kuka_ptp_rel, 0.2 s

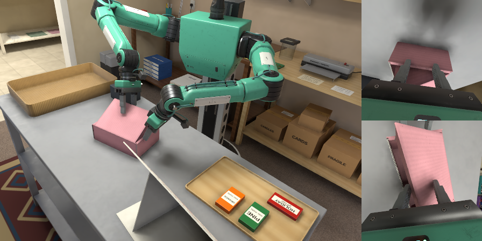R joints 112 30 -119 98 -86 50 -20, 664 -94 943, 35 22 -91, 94 -9 33, 50. L joints 88 24 -91 71 107 -69 -47, 703 43 902, -1 -43 -90, 100 -1 0, 50. Torso joints 560. Base. Camera 1412 532 1528, -75 -38 -55, -49 87 6

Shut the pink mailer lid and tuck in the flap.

R: PTP_REL {A1 0.20, A2 -0.02, A3 -1.46, A4 2.30, A5 -4.84, A6 -1.68, A7 4.87}
R: GRIP(66.5)
L: GRIP(49.7)
